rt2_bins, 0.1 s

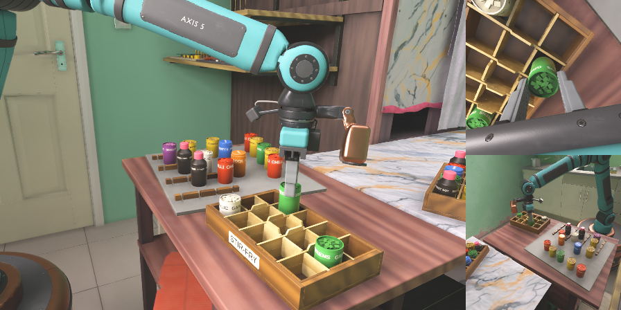R 716 -407 93, 0 1 -100, 66 76 1, 40. Camera 332 -891 347, 44 84 -31, 89 -46 2

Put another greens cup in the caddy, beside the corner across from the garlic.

0 128 128 124 128 128 128 172
